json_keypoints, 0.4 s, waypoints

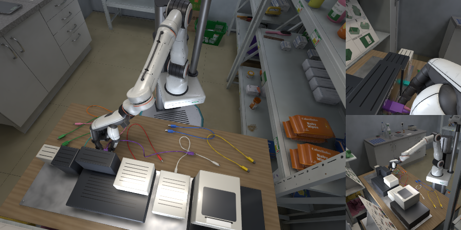R 526 -443 114, 44 -20 -87, -41 -91 0, 4, tips 22 48 176, 23 84 178, 10 62 94, -14 58 83, -30 58 75. Base. Camera 866 -269 810, -54 18 -82, 23 97 5
{"arm": {"points": [473.3, -418.6, 219.1, 531.2, -431.9, 114.2, 521.6, -453.4, 114.3], "thumb": [21.6, 48.0, 176.1], "index": [22.7, 83.8, 178.3], "middle": [9.5, 61.7, 93.7], "ring": [-13.7, 58.0, 83.4], "little": [-30.1, 57.9, 75.2]}, "base": [0.0, 0.0, 0.000]}

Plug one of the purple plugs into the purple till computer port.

{"arm": {"points": [467.4, -415.7, 219.4, 524.6, -430.6, 114.5, 516.5, -448.9, 114.6], "thumb": [24.3, 73.1, 167.4], "index": [27.2, 56.6, 167.6], "middle": [9.5, 62.7, 89.5], "ring": [-14.8, 60.3, 80.1], "little": [-30.1, 58.8, 72.7]}, "base": [0.1, -0.1, 0.000]}
